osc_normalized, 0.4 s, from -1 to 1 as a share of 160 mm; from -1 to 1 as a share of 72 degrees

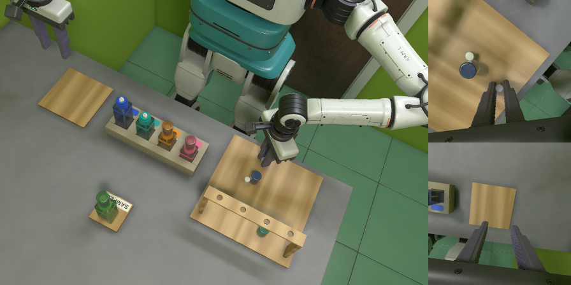R 433 -324 188, 0 0 -100, 6 -100 0, 47. L 328 258 23, 0 0 -100, -67 -74 0, 15. Base. Camera 869 256 1008, -46 -13 -88, -49 86 13

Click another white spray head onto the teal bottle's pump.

[0.000, 0.000, 0.000, 0.000, 0.000, 0.000, 0.27, 0.016, -0.048, 0.106, 0.000, 0.000, 0.035, 0.99, 0.000, 0.000, 0.000]
